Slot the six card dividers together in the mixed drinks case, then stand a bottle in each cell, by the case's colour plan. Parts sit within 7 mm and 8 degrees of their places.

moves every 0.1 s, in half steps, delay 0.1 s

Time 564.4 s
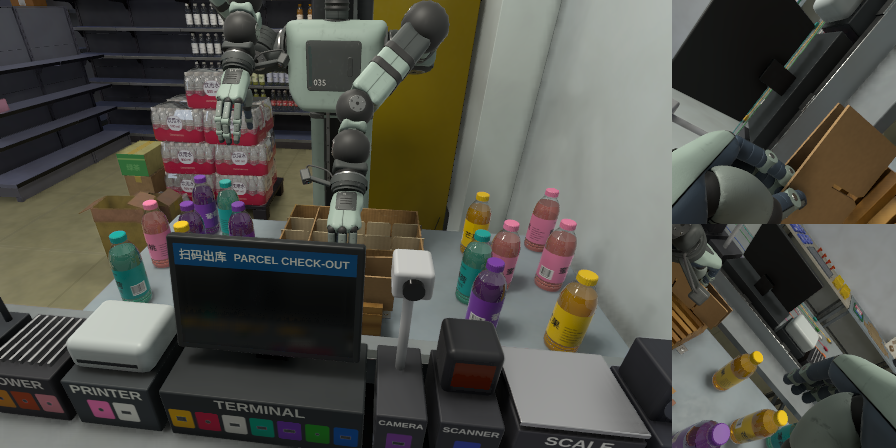C530 R451556437500600501490501401081t513490603i518589604m503590605r489590602e417467504 L500594384497598483511517598000t514462603i518453605m504454604r490454601e543507456

L512472532501534501500
L513478539501538501500
L513484542501538501500
L514490546501538501500t504467477i499526485r500501500
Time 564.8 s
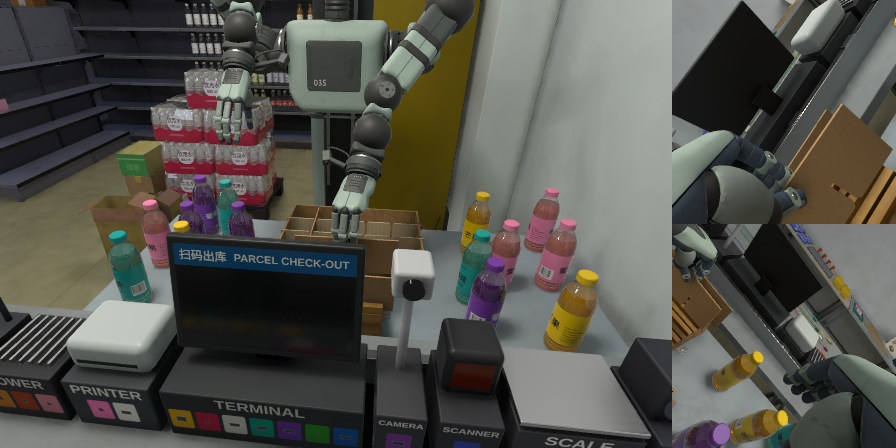C530 R451556437500600501490501401081t513490603i518589604m503590605r489590602e417467504 L502589391493599485536517592000t514462603i517453605m504454604r490455600e555499458

L514496549501538501500
L514500549503538503500
L514500549503538503500
L516500550501538501500
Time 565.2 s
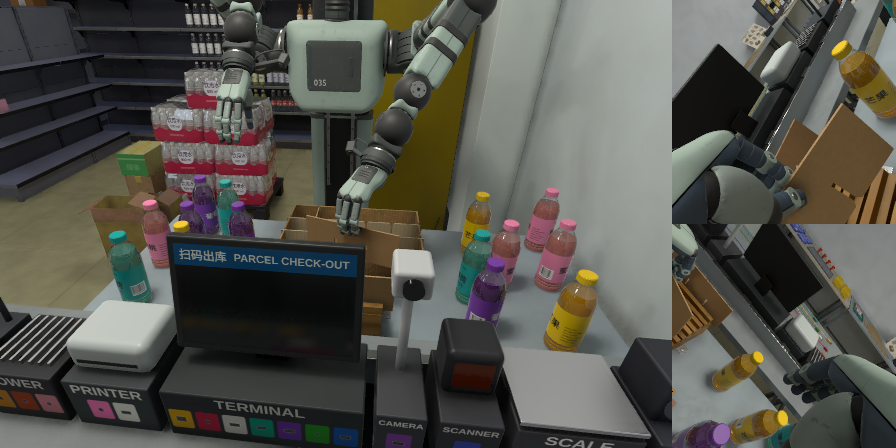C530 R451556437500600501490501401081t513490603i518589604m503590605r489590602e417467504 L505589401487599489560517578000t514462603i517453605m504454604r490455601e565497461

L514500549501538501500
L514500549501538501500
L514500549501538501500
L513500550501538501500
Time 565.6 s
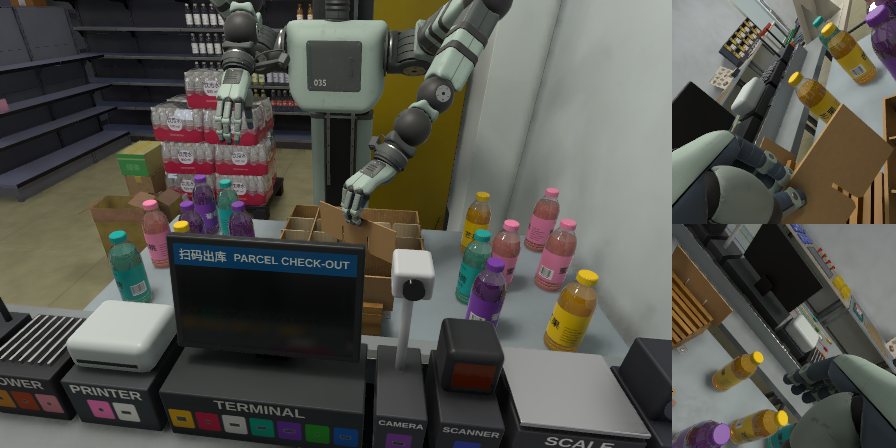C530 R451556437500600501490501401081t513490603i518589604m503590605r489590602e417467504 L508589411484598493579517559000t514462603i517453605m504454604r490455601e572496463

L514500549501538501500
L514502549501538501500t503468477
L514500549503538500500
L514500549503538500500
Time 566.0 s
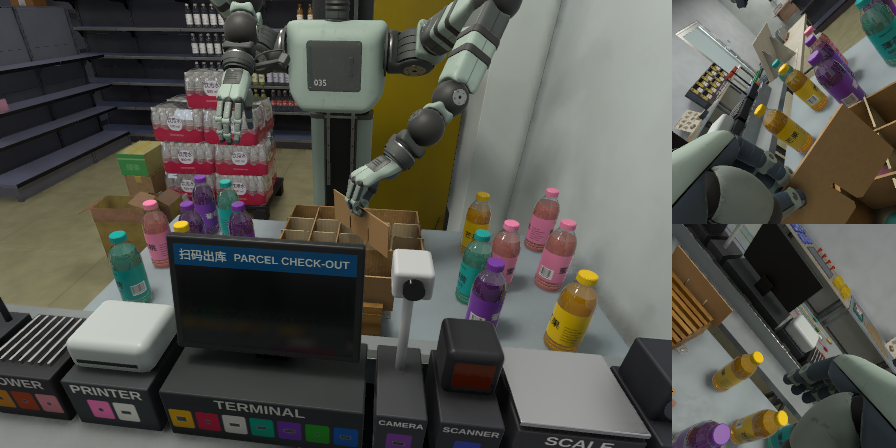C530 R451556437499600501490501401081t513490603i518589604m503590605r489590602e417467504 L511589422482598499592517534000t514462603i517453605m504454604r490455601e577496465

L513500547501536501500
L511502549503538503500
L511502549503538503500
L513502547501536501500t503468478i498527484
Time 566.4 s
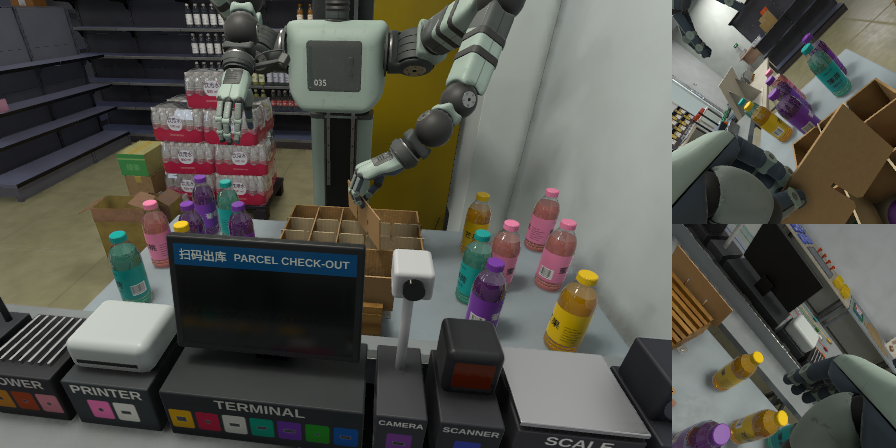C530 R451556437499600501490501401081t513490603i518589604m503590605r489590602e417467504 L514590432481598505598518508000t514462603i517453605m504454604r490455601e578496465

L513500547501536501500
L511500539501530499500
L506498527500520500500
L502498514500510500500e503506497
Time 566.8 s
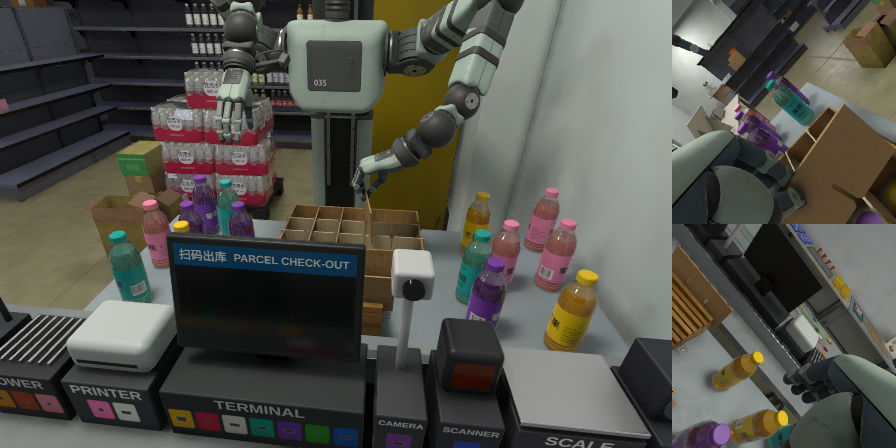C530 R451556437499600501490501401081t513490603i518589604m503590605r489590602e417467504 L516590439483598509598518488000t514462603i518453605m504454604r490455601e577495465

hold
hold
hold
L501504501501506504500t502468478
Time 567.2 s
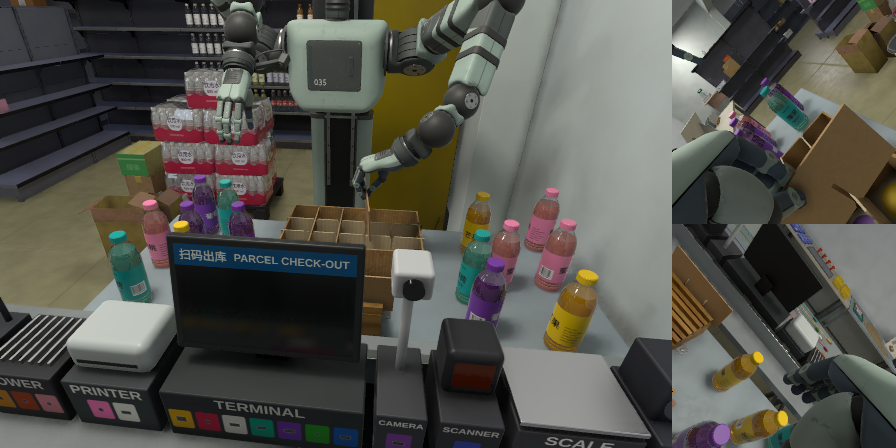C530 R451556437499600501490501401081t513490603i518589604m503590605r489590602e417466504 L516590440483598510597519486000t514462603i518453605m504454604r490455601e578496465

L503508500501512507500
L504512499501514510500
L504512499501514510500
L503514500500508506500
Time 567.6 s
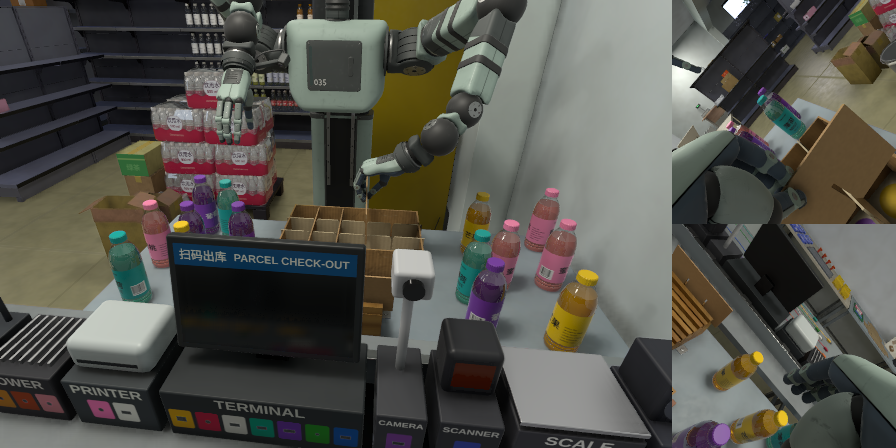C530 R451556437499600501490501401081t513490603i518589604m503590605r489590602e417466504 L516593440477597512594525477000t514462603i518453605m504454604r490455601e578501463

L500512500
L499510499
L499508496499500501500
L499508499t502469479
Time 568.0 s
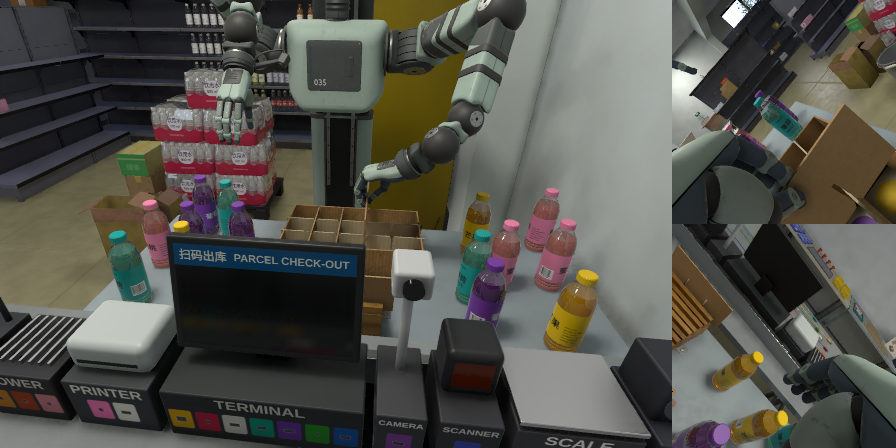C530 R451556437499600501490501401081t513490603i518589604m503590605r489590602e417466504 L516595439477596512594526476000t514462603i518453605m504454604r490455601e578503462

L500510503496500501500
L500510508490500501500
L501510510490500501500
L501506507494500500500
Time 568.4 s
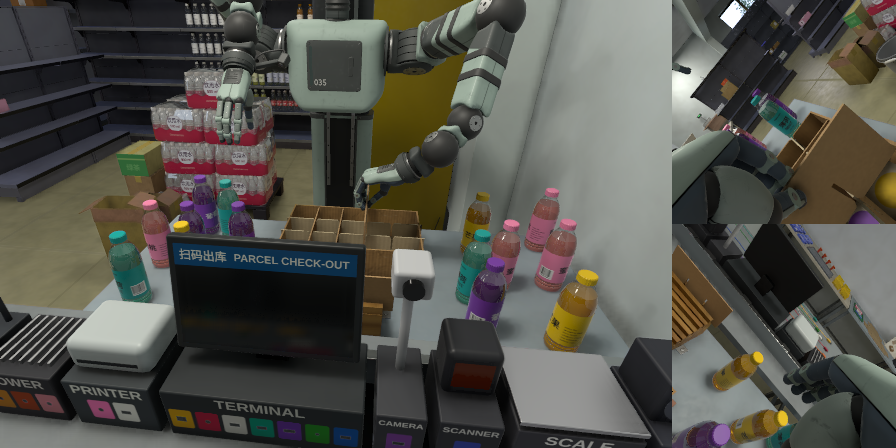C530 R451556437499600501490501401081t513490603i518589604m503590605r489590602e417466504 L517597440476597507593525475000t514462603i518453605m504454604r490455601e578503462

L501502504
hold
hold
L499514501
L497530503499500501500t501469479i497528483
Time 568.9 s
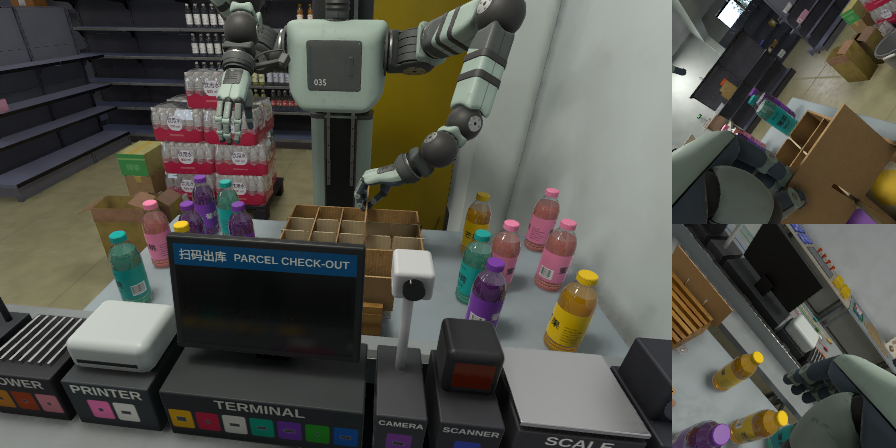C530 R451556437499600501490501401081t513490603i518589604m503590605r489590602e417466504 L517598440476597507593525474000t514462603i518453605m504454604r490455601e578503462

L500546503
L501554501
L500558503
L500556503
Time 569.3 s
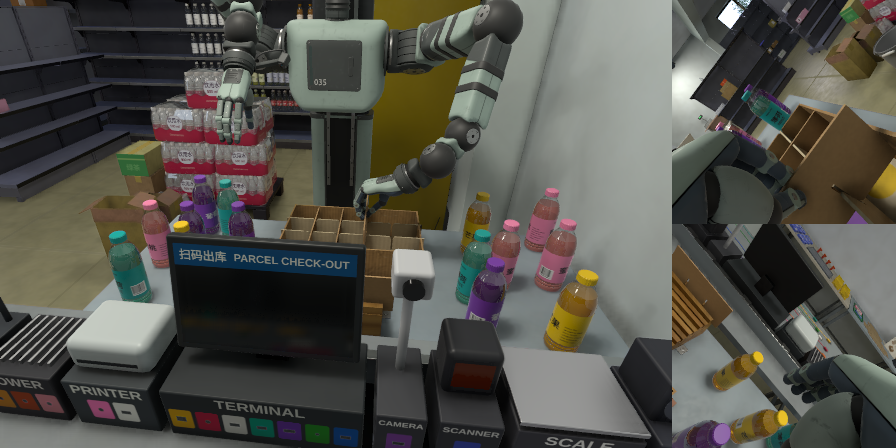C530 R451556437499600501490501401081t513490603i518589604m503590605r489590602e417466504 L516605440475597506593525474000t514462603i518453605m504454604r490455601e577509460

L500550500
L500538500
L501522501
hold
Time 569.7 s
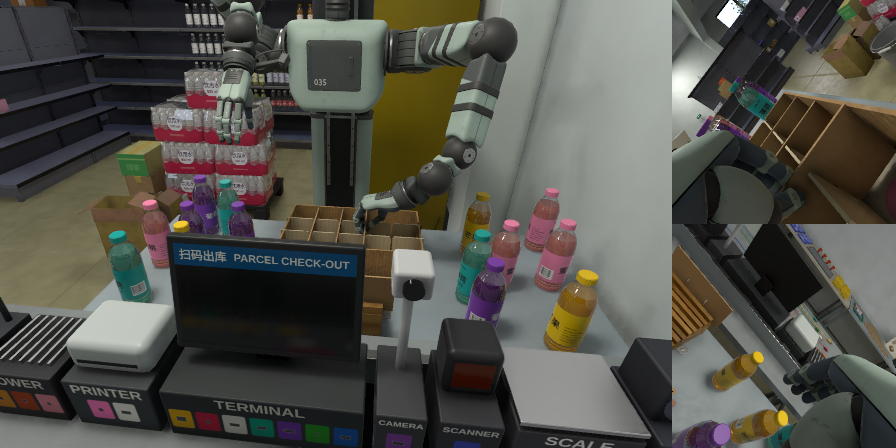C530 R451556437499600501490501401081t513490603i518589604m503590605r489590602e417467504 L516614440475597506593526474000t514462603i518453605m504454604r490455601e575517458

hold
Lt501470480
hold
L500508500
L500512500
hold
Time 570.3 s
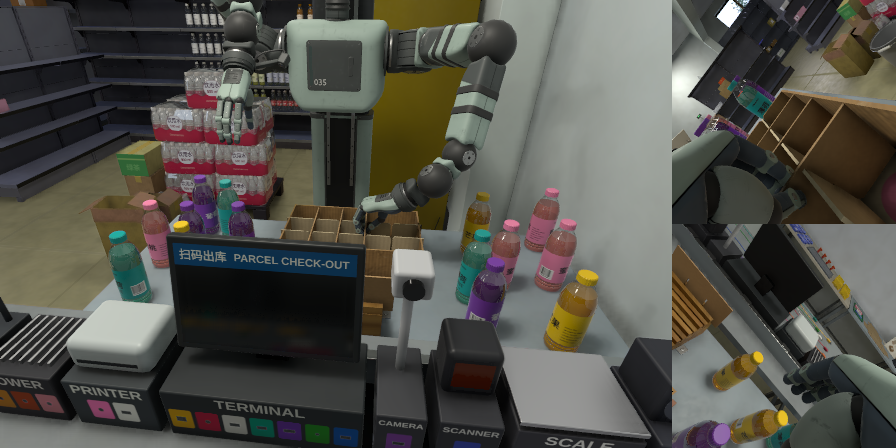C530 R451556437499600501490501401081t513490603i518589604m503590605r489590602e417467504 L516615440475597506593525474000t514462603i518453605m504454604r490455601e575517458

hold
L500506500t500476487i498522488m500508496
L500502500t499491497i499508497m500503499r500501500
Lt500501500i500499500m500499500r500499500
hold
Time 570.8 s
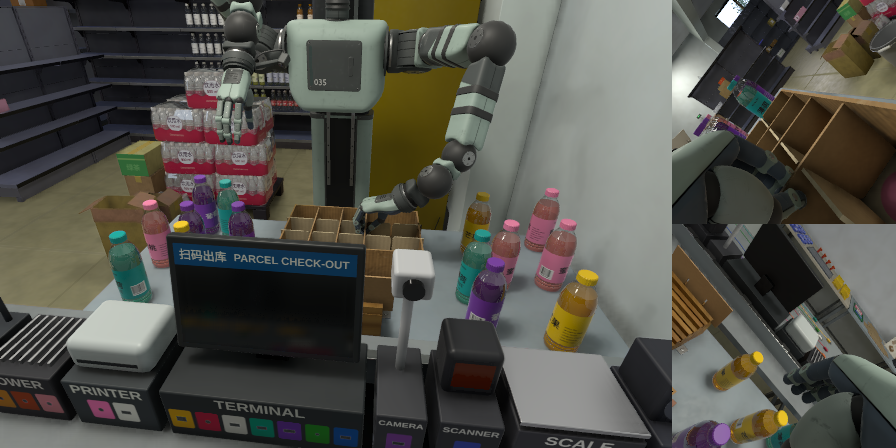C530 R451556437499600501490501401081t513490603i518589604m503590605r489590602e417467504 L516615440475597506593525474000t514463603i518453606m504454604r490455601e575517458

Lr500498500
L500498503t499501500i500500499m500499500
L500480503t499503500i500498500m500497500r500497500
L500458500t499504500i500496500m500495500r500497500
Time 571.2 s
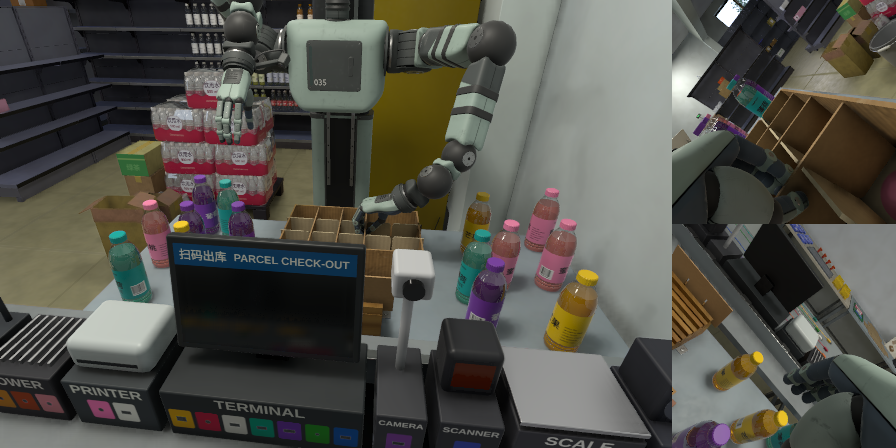C530 R451556437499600501490501401081t513490603i518589604m503590605r489590602e417467504 L516615440476597506593525474000t514464603i518451606m504452605r490453601e575517458

L496440490500494500500t500504500i500496500m500497500
L493434480499486499500t500504500i500499500m500499500
L490450471500476497500t499504501r500498501
L489468467501468499500t499504501
